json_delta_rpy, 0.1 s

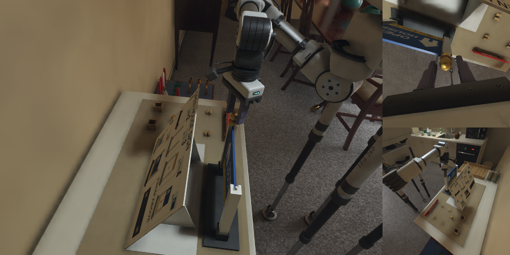R 558 157 284, 0 0 -100, 50 -87 0, 42. Base. Camera 654 683 698, 3 -74 -67, -99 -9 5

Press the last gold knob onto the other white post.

{"arm": {"position": {"x": 4.7, "y": -4.2, "z": 16.2}, "grip": 0.41}}
